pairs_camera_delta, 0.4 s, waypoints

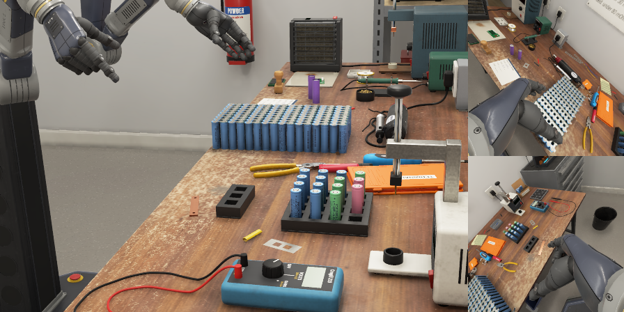R -225 -178 1278, 73 47 50, 12 63 -76, 72, tips 15 -12 123, 16 105 124, 6 44 78, -10 39 70, -22 39 63. L -2 -267 1643, 41 77 -49, -70 -8 -71, 96, tips 15 12 123, 21 -106 124, 4 -106 125, -13 -107 122, -28 -104 102. Camera 495, -4 -95 -32

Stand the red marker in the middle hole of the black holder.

R: position x=+27 y=+4 z=+5 grip=-24 thumb thumb_x=+0 thumb_y=+18 thumb_z=+2 index index_x=+0 index_y=-18 index_z=+2 middle middle_x=+0 middle_y=+0 middle_z=-3 ring ring_x=+0 ring_y=+1 ring_z=-4 little little_x=+0 little_y=+0 little_z=-3 | L: position x=+0 y=-2 z=-1
